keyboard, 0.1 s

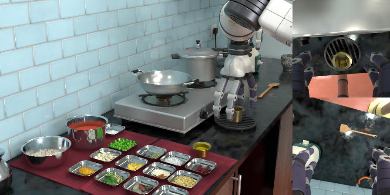R 604 416 2287, 0 100 0, -31 0 -95, 202, tips 29 -117 235, 29 116 235, -29 116 235, -29 -116 235. L 375 582 1637, 0 100 -2, 63 2 78, 186, tips 29 106 235, 29 -105 235, -29 -105 235, -29 106 235. Camera 655, 0 31 95, 100 1 0

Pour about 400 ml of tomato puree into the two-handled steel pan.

L> a2 r18 s2
